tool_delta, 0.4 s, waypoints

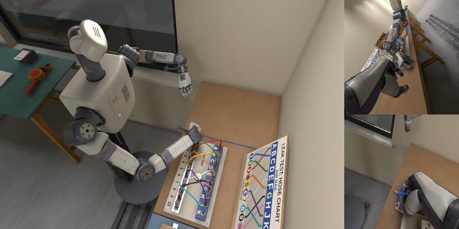R 1 1218 729, -29 95 12, 38 0 92, 4, tips 18 32 107, 19 59 108, 6 43 74, -10 40 66, -21 39 59. L 1 1083 926, 27 92 -28, 11 26 96, 16, tips 15 -25 125, 15 -68 126, 6 -44 74, -10 -40 66, -22 -39 60. Base. Camera 1203, -7 81 58, 100 8 0

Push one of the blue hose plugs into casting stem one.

R500500500500500500496t503523485i505479484m500500497r500500497l500500497 Lt501500500i500500500m500500500r500500500l500500499 B500500500
